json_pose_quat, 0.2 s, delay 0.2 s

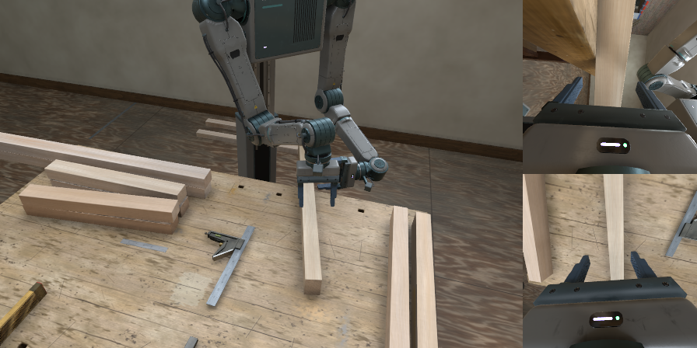R 609 -170 1024, 16 -3 -99, -48 -87 -5, 76. L 371 25 892, -31 -95 0, 0 0 100, 100. Camera 1279 -687 1743, -71 36 -60, 46 89 0
{"right": {"position": [0.609, -0.170, 1.024], "rotation": [0.004, -0.964, 0.251, -0.083], "gripper": 0.076}, "left": {"position": [0.371, 0.025, 0.892], "rotation": [0.699, 0.698, -0.109, -0.110], "gripper": 0.100}}

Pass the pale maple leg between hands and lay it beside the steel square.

{"right": {"position": [0.659, -0.163, 1.106], "rotation": [-0.002, -0.958, 0.242, -0.156]}}
